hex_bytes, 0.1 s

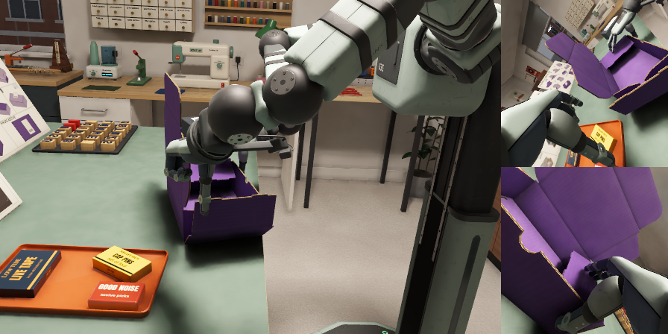R -53 382 963, -41 91 2, -89 -39 -22, 81, tips 13 -7 103, 18 89 104, 2 91 105, -11 90 102. L -83 277 610, -15 98 15, 58 21 -79, 61, tips 12 11 103, 12 -88 104, 5 -37 63, -8 -34 56. Base. Camera 442, 2 36 93, 100 -5 0

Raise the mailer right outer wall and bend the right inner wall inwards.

8008008008008008002348008008008008008008008008008008008008EE8798098577F88A83E0800800800800800800800800800800800800800800800
